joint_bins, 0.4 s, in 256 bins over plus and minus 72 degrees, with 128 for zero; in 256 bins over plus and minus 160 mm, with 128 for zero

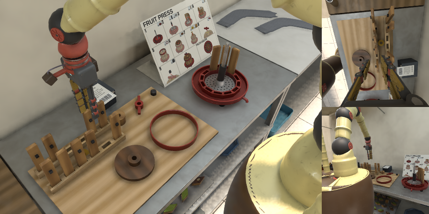R joints -29 22 29 79 -1 50 114, 579 308 254, -1 -1 -100, 100 10 -1, 36. Torso joints 343. Base. Camera -13 509 884, 54 -43 -72, -61 -79 1

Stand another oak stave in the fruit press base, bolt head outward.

114 142 124 114 128 132 138 70 128 128 128 128
